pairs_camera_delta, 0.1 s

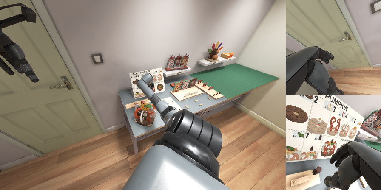R 61 -47 938, 2 77 64, 36 -60 71, 35, tips 17 20 124, 26 72 125, 6 73 125, -13 40 66. L -390 -75 324, 0 76 65, 81 38 -44, 96, tips 17 13 122, 29 -106 123, 6 -107 125, -18 -107 121. Camera 726, 0 -76 -65

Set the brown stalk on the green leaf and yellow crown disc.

R: position x=+1 y=+25 z=+47 rotation rx=+0.8 ry=+0.0 rz=+0.8 grip=-7 thumb thumb_x=+0 thumb_y=+3 thumb_z=-1 index index_x=+0 index_y=-3 index_z=+0 middle middle_x=+0 middle_y=-2 middle_z=-1 ring ring_x=+0 ring_y=+0 ring_z=-1 | L: position x=+0 y=+0 z=+0 rotation rx=-0.1 ry=+0.0 rz=+0.0
